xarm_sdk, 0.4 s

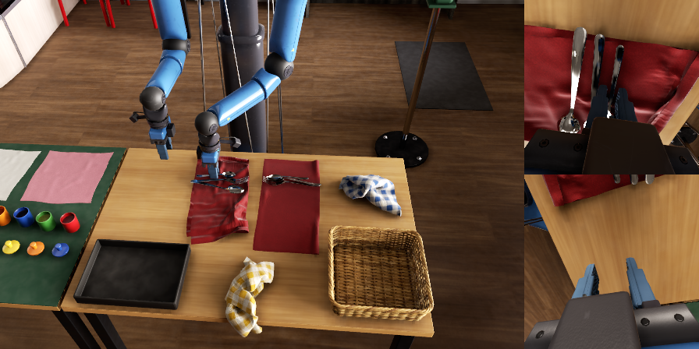R 339 -215 90, 1 0 -100, 100 0 1, 41. L 366 -49 20, 0 0 -100, -100 -2 0, 14. Base. Camera 1457 268 1156, -69 -9 -72, -10 99 -3
right.set_servo_cartesian([338.9, -215.2, 89.7, 179.7, -0.1, 90.0])
right.set_gripper_position(368)
left.set_servo_cartesian([365.7, -48.5, 20.4, -179.9, -0.2, -88.7])
left.set_gripper_position(130)
base.move(0.0, 0.0, 0.0)

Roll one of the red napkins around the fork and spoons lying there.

right.set_servo_cartesian([339.0, -215.0, 89.7, 179.7, -0.1, 90.0])
left.set_servo_cartesian([369.9, -48.8, 44.1, -179.9, -0.2, -89.0])
left.set_gripper_position(157)
base.move(-0.1, -0.1, 0.0)
